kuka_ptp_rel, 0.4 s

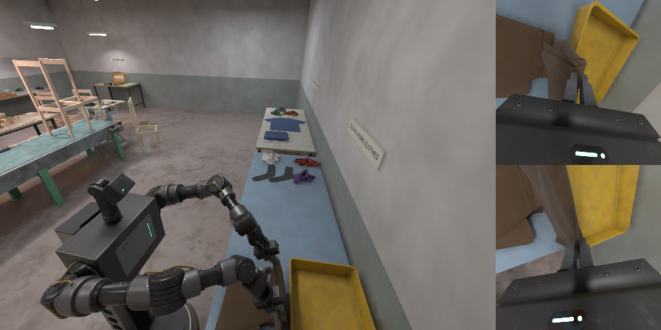R joints 109 -2 -125 51 -51 14 52, 774 -68 278, 49 8 -87, 85 15 50, 7. L joints 112 6 -123 67 -61 3 74, 738 138 279, 50 8 -86, 85 15 50, 7. Torso joints 760. Base. Camera 723 -504 1180, -17 85 -50, 98 21 2

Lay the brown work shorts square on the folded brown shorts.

R: PTP_REL {A1 -1.37, A2 4.04, A3 3.82, A4 10.39, A5 0.12, A6 -11.16, A7 4.03}
R: GRIP(4.2)
L: PTP_REL {A1 -1.35, A2 2.21, A3 0.20, A4 7.05, A5 1.74, A6 -7.08, A7 3.59}
L: GRIP(4.6)
